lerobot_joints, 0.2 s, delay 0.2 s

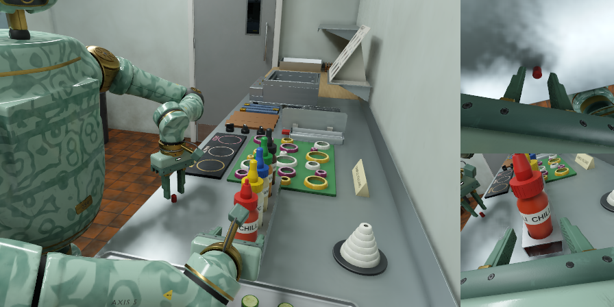R joints 81 37 -96 71 -32 60 -116, 554 -75 985, 0 95 -31, 100 0 -1, 72. L joints 62 48 -76 136 106 -120 -85, 311 168 912, 0 -1 -100, -50 -86 1, 36. Torso joints 341. Base. Camera 666 -598 1387, -23 89 -39, 97 26 2
{"right_j1.pos": 80.7, "right_j2.pos": 37.5, "right_j3.pos": -95.6, "right_j4.pos": 71.3, "right_j5.pos": -32.3, "right_j6.pos": 60.3, "right_j7.pos": -115.5, "right_grip.pos": 66, "left_j1.pos": 61.6, "left_j2.pos": 47.6, "left_j3.pos": -75.7, "left_j4.pos": 136.3, "left_j5.pos": 106.3, "left_j6.pos": -120.2, "left_j7.pos": -85.0, "left_grip.pos": 33, "t1.pos": 341.4, "forward.pos": 0.0, "left.pos": 0.0, "turn_left.pos": 0.0}

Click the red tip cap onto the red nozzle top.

{"right_j1.pos": 80.6, "right_j2.pos": 37.4, "right_j3.pos": -95.6, "right_j4.pos": 71.1, "right_j5.pos": -32.3, "right_j6.pos": 60.4, "right_j7.pos": -115.7, "right_grip.pos": 66, "left_j1.pos": 57.7, "left_j2.pos": 47.4, "left_j3.pos": -74.6, "left_j4.pos": 135.7, "left_j5.pos": 102.5, "left_j6.pos": -119.9, "left_j7.pos": -86.1, "left_grip.pos": 33, "t1.pos": 342.0, "forward.pos": 0.0, "left.pos": 0.0, "turn_left.pos": 0.0}
